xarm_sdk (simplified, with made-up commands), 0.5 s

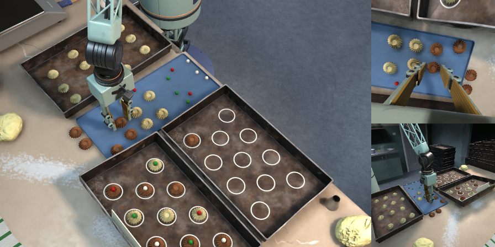R 78 -761 900, 0 0 -100, -50 -86 0, 52. Base. Camera 534 -1454 2111, -16 52 -84, 95 31 1
arm.set_servo_cartesian([78.3, -761.0, 899.9, 180.0, 0.2, -30.1])
arm.set_gripper_position(252)
base.move(0.0, 0.0, 0.0)

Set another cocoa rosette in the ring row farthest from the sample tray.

arm.set_servo_cartesian([78.4, -761.1, 900.3, 179.9, 0.1, -30.1])
arm.set_gripper_position(165)
base.move(0.1, 0.0, 0.0)
